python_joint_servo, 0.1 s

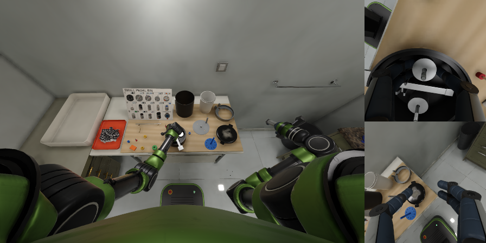R joints 58 2 131 61 -100 92, 424 -501 1242, 56 -26 -79, -63 -75 -20, 50, tips 0 -34 146, 12 33 147, -12 33 147. L joints -24 12 68 -37 -64 -119, 527 96 888, -10 10 -99, 89 46 -4, 39, tips 0 28 145, 12 -29 147, -12 -28 146. Torso joints 830. Base. Head 0 58. Camera 102 -2 1822, 53 0 -85, 0 -100 0
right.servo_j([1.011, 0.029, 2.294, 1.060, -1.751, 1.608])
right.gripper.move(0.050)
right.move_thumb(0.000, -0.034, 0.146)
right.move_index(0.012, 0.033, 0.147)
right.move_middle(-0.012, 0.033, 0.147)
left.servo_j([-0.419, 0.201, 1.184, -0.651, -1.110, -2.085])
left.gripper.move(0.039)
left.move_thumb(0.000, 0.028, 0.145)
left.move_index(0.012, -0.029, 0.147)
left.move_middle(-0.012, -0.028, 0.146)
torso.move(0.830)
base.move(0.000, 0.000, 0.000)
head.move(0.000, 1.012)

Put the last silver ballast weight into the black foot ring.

right.move_thumb(0.000, -0.034, 0.145)
left.servo_j([-0.418, 0.203, 1.180, -0.651, -1.108, -2.085])
left.gripper.move(0.025)
left.move_thumb(0.000, 0.027, 0.145)
left.move_index(0.012, -0.029, 0.148)
left.move_middle(-0.012, -0.028, 0.147)
